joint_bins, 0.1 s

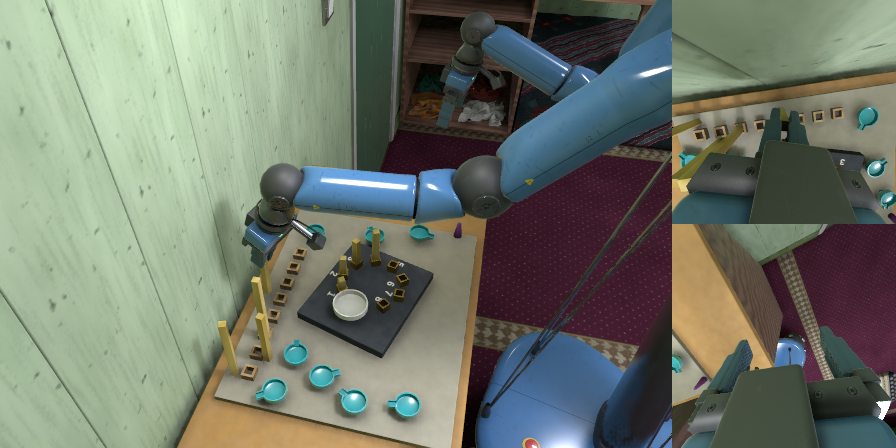R joints -2 10 103 0 -103 2, 524 -200 153, 17 0 -98, 0 -100 0, 94. L joints 21 36 56 9 -75 -27, 683 412 133, 34 -3 -94, -9 -100 0, 12. Torso joints 830. Camera 175 1003 935, 36 -63 -69, -88 -47 -3

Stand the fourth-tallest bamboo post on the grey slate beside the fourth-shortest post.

128 128 128 128 128 128 255 129 123 145 128 115 129 1 128
